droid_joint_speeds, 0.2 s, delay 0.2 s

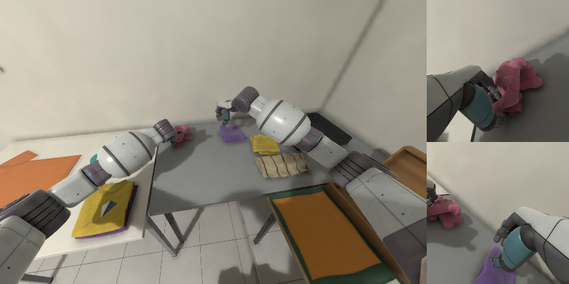R joints 80 40 -50 94 42 -61 29, 887 -184 955, 20 5 -98, 95 25 21, 29, tips 21 33 153, 30 82 155, 5 83 154. L joints 81 30 -65 87 17 -71 67, 898 121 832, 18 4 -98, -96 -20 -18, 34, tips 22 -30 153, 30 -85 154, 6 -84 154. Torso joints 451. Base. Head -10 42. Camera 213 -15 1414, 73 -13 -67, -17 -98 0

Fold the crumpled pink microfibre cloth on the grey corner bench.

[0.00, 0.00, 0.00, 0.00, 0.00, 0.00, 0.00, 0.75, 0.000, 0.000, 0.000, 0.000, 0.000, 0.000, 0.000, 0.000, 0.000, 0.00, 0.00, 0.00, 0.00, 0.00, 0.00, 0.00, 0.82, 0.000, -0.012, 0.000, 0.000, 0.012, 0.000, 0.000, 0.015, 0.000, 0.000, 0.000, 0.000, 0.00, 0.00, 0.00]
